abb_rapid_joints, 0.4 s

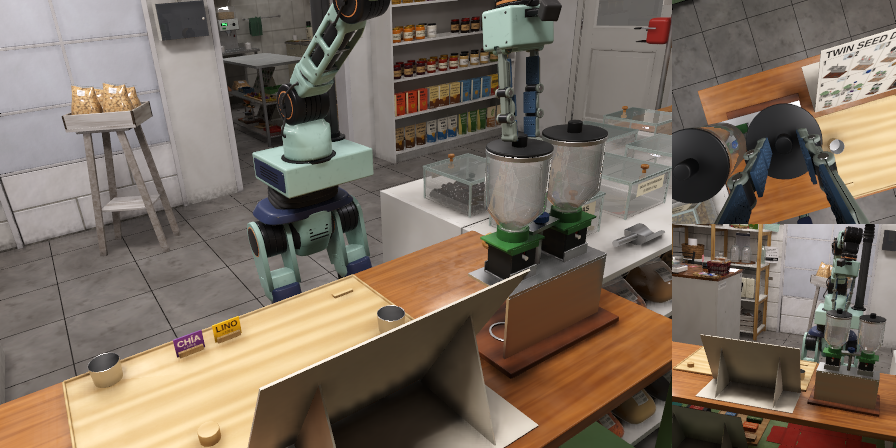R joints -3 43 10 42 -11 87 11, 684 62 425, 16 -5 -99, -3 -100 4, 37. Torso joints 438. Base. Camera 1256 -618 647, -80 45 -41, 52 85 -8
MoveAbsJ [-3.1,42.7,9.8,42.4,-10.8,86.8,11.4], vmax, fine, tool0;
g_MoveTo 37.2;
Set_torso [438.2];
Set_base [0.0,0.0,0.0];

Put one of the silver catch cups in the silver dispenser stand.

MoveAbsJ [0.5,33.6,10.8,50.2,-9.3,81.2,7.5], vmax, fine, tool0;
g_MoveTo 74.3;
Set_base [0.0,0.1,0.0];
